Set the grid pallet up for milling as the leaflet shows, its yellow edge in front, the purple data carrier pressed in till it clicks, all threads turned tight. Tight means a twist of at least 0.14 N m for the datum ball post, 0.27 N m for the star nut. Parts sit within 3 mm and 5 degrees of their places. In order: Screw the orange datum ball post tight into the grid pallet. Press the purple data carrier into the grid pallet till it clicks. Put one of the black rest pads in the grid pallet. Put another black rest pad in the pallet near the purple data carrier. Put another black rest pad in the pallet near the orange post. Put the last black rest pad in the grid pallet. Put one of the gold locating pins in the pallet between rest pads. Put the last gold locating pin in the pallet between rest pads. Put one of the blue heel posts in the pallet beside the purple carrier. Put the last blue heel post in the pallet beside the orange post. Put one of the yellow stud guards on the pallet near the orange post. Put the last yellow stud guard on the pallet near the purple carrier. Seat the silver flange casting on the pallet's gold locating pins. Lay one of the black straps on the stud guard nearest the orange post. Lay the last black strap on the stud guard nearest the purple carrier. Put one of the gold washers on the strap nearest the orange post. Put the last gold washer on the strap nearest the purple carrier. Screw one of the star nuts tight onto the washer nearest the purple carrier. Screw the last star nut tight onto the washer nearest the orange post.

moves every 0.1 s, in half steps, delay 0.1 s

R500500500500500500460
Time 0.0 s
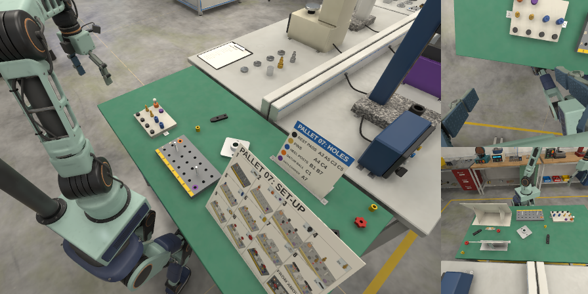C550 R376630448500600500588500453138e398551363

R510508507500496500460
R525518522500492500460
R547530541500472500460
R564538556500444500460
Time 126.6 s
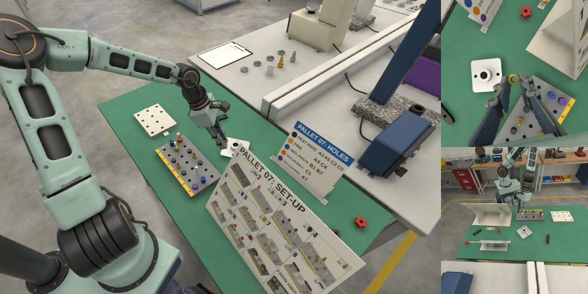C550 R495657385536593496487501401019e404549343

R407536466e442504458
R417542464e450506464
R441544469e467508480
R465542479e484510496
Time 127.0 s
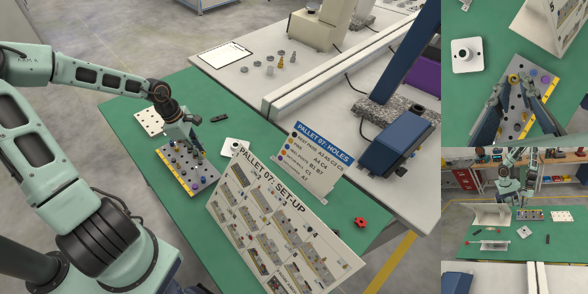C550 R476665377536593496487501401019e393551335

R485532490
R495520497
R500510500
hold
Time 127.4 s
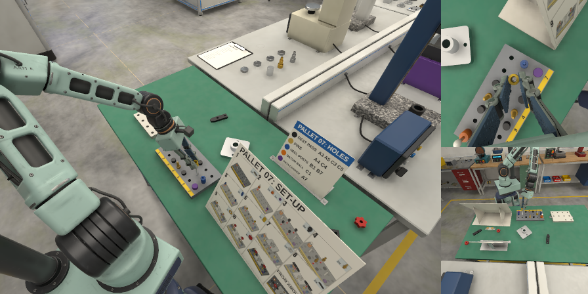C550 R473672375536593495487500401019e393552336

hold
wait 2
R500502500
R500504500
R500508500
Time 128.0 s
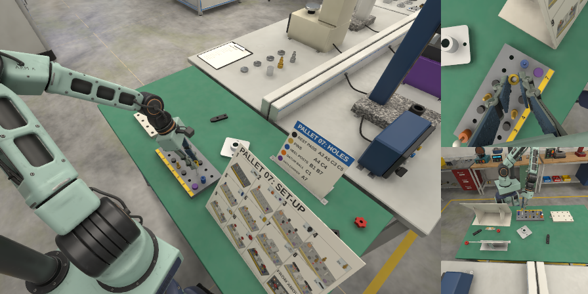C550 R473672375536593495487500401019e393552337

R500510500
R500510500
R500510500
R500512500
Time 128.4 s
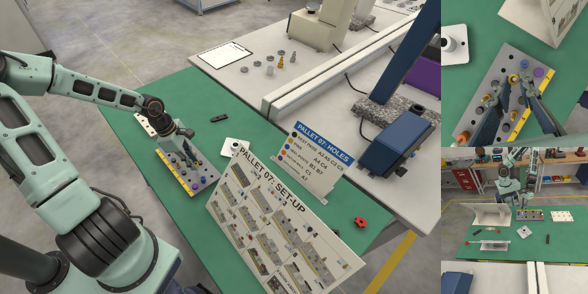C550 R473674375536593495487500401019e394553338

R500512500
R500512500
R500510500
R500510500
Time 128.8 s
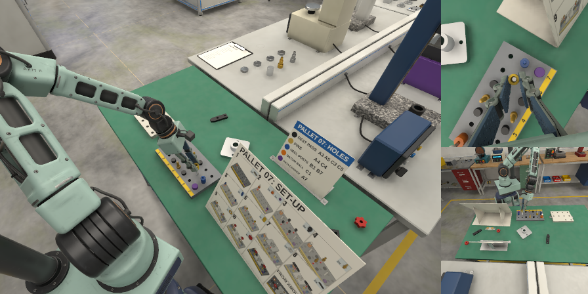C550 R473677375536593495487500401019e394554340

R500512500
R500512500
R501510502
R500510500
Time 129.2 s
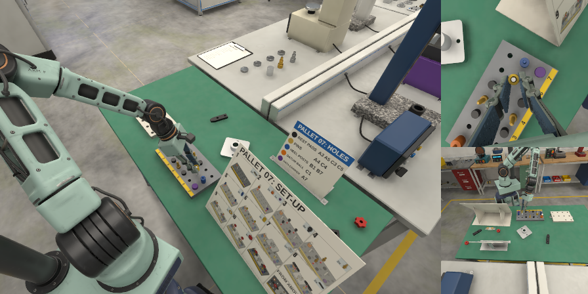C550 R474679375536593495487500401019e394555341

R500512500
R500512500
R500510500
R500512500
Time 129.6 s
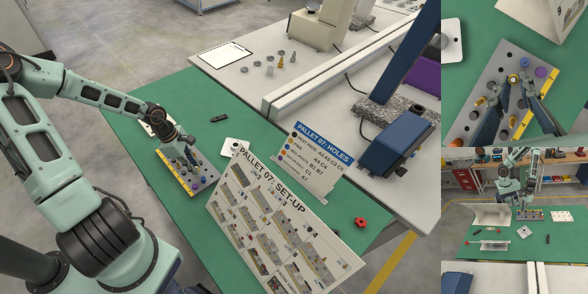C550 R474682375536593495487500401019e395556343

R500512500
R500510500
R500510500
R500512500
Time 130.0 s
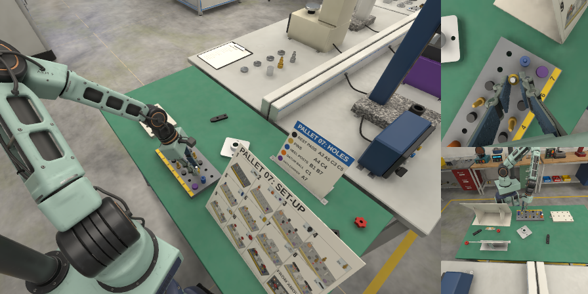C550 R474684375536593495487500401019e396557344

R500512500
R500510500
R498510501
R498510501
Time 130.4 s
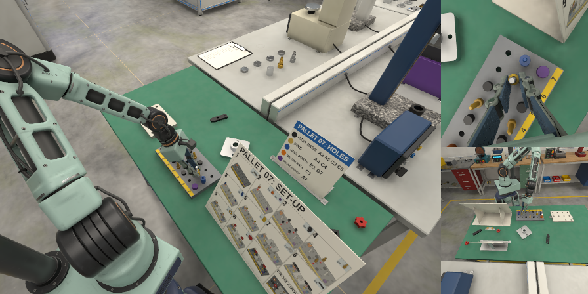C550 R474686375536593495487500401019e396558346

hold
hold
R502500499500500500536
hold
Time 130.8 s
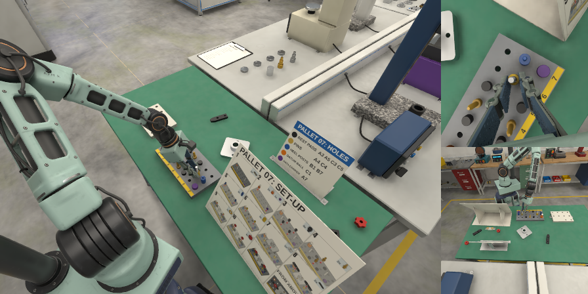C550 R473687375536593495487500401019e396559346

hold
hold
hold
hold
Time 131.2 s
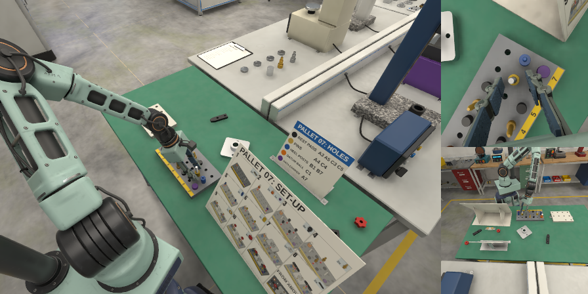C550 R474687375536593495487500401055e396559346

hold
R498482501
R498458501
R500430500
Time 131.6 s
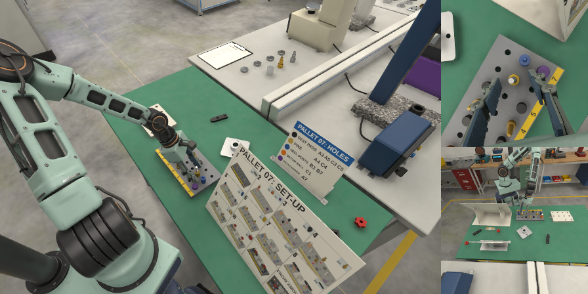C550 R473685375536593495487500401055e395556343

R504412501e486466450
R518420513498496501500e499472467
R536442531498488501500e520482496
R561472551500476500500
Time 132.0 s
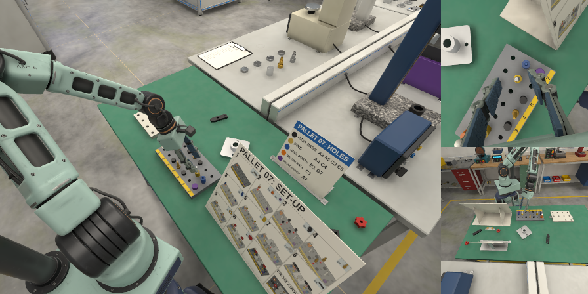C550 R476668377535593496489500401055e396550337

R576492563501466502500
R582508568498458515500e614486557
R578514567496456530500e630502567
R577516565494458537500e643520569
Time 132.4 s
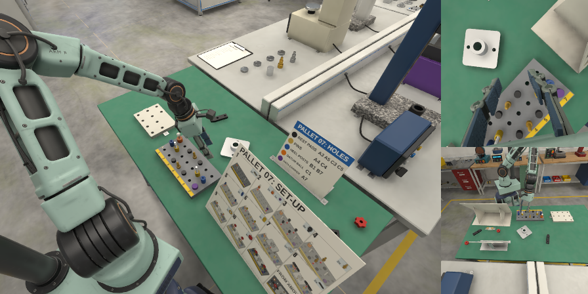C550 R491667391528596503516499401055e418548349

R577522565491458540500e650538567
R574532562492464531500e641550555
R570540557497474520500
R552542543500486508500
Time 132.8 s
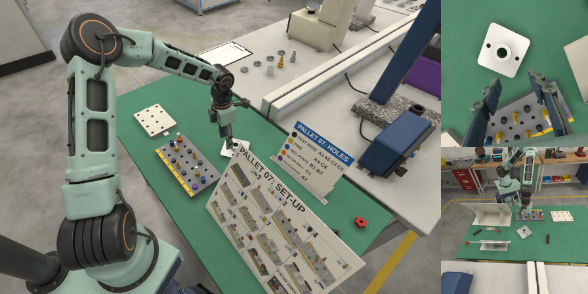C550 R508673405503600500543499410055e447559363

R533542528
R513534515
R504522505502500499500
R500510500
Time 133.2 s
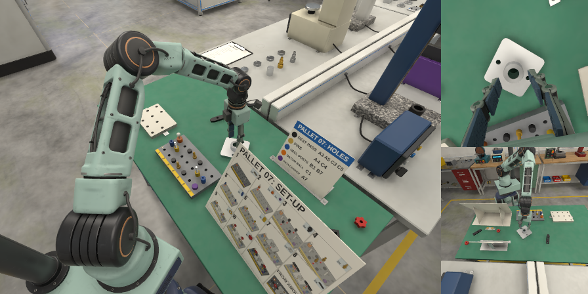C550 R514681410500600500546500411055e453566366

hold
hold
hold
R502514501500500500505
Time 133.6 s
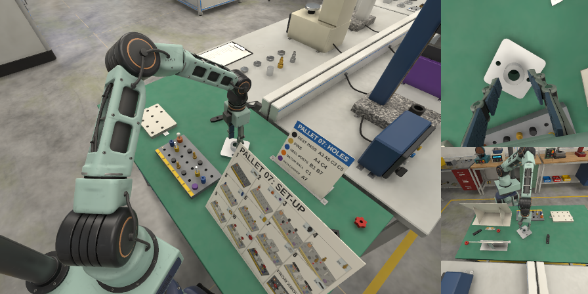C550 R514681410500600500547500411055e452566366

R502528501
R502534501
R501530502
R500524500
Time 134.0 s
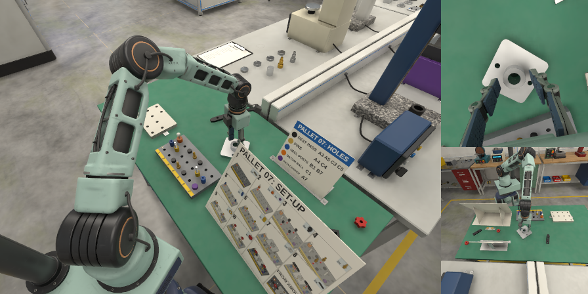C550 R515687410500600500547500412060e454570368

R500514500
R500506500
hold
hold
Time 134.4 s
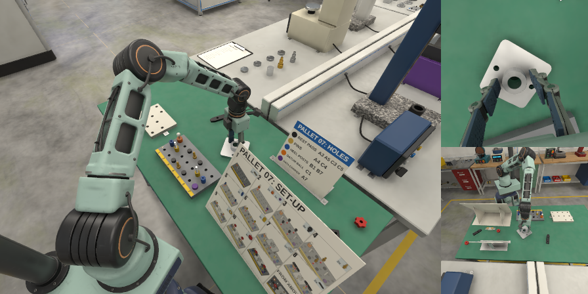C550 R515690410500600500547500411060e455571368

hold
R500500500500500500460
R500500500500500500460
R500500500500500500460
R500500500500500500460
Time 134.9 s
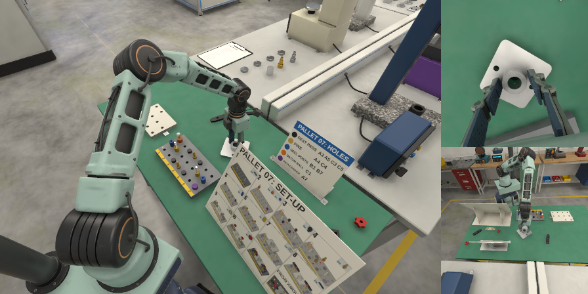C550 R515690410500600500547500411044e455571368

R500500500500500500460
R500500500500500500490
R500488500500500500490
R499466498500502500490
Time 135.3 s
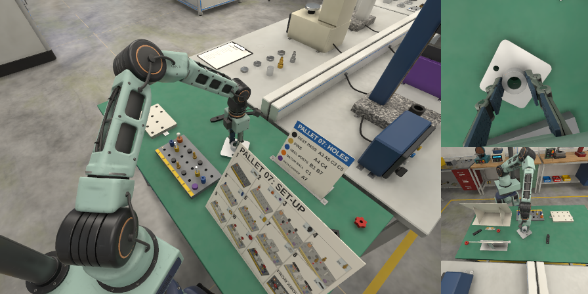C550 R514689410500600500547500411043e454570368

R491438496500506500500e477466486
R475414493500516500500e461452480
R456410486500524500500e448442471
R438418478500528500500
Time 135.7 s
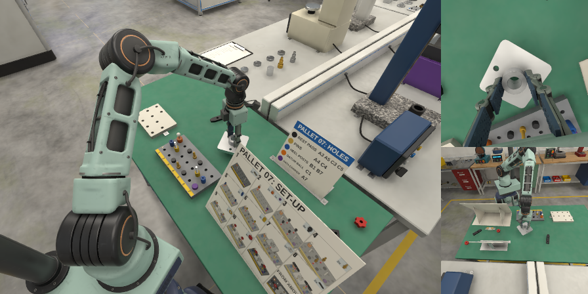C550 R510674409500600500537500407043e447560364

R423436470500528500500
R416450468498530501500
R411464467498530501500
R407474466499530502500e430466458
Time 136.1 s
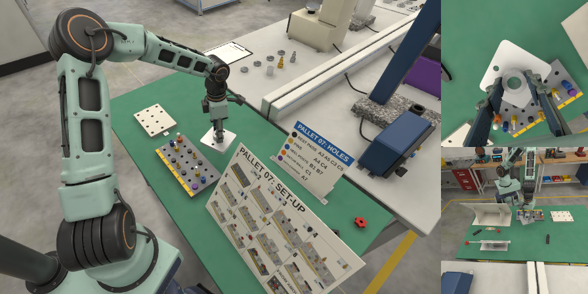C550 R492663402501600500515500401043e432549354

R402484464499530502500
R402494464498530501500
R409506466498528501500
R418520469498522501500
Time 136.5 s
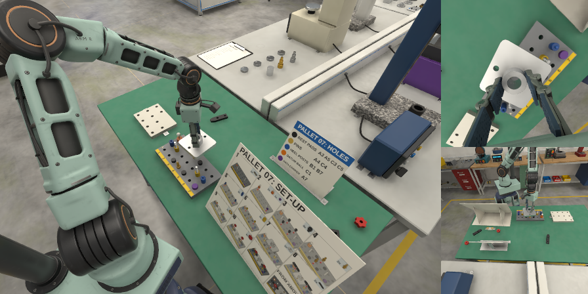C550 R471662394500600500492500400043e418543343

R441532477498512501500
R468540489
R491534498501500502500
R502520501
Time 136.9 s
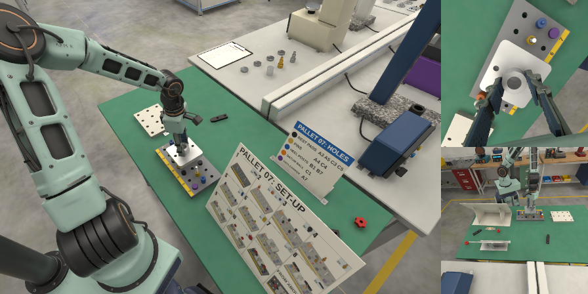C550 R463670391500600500487500401043e414545343

R502508499
hold
hold
hold
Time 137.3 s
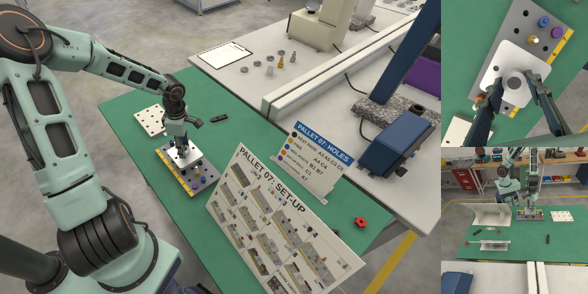C550 R463672391500600500487500401043e414545344

R499498498
R499504498
R499508498
R500508500
R500506500e493510506
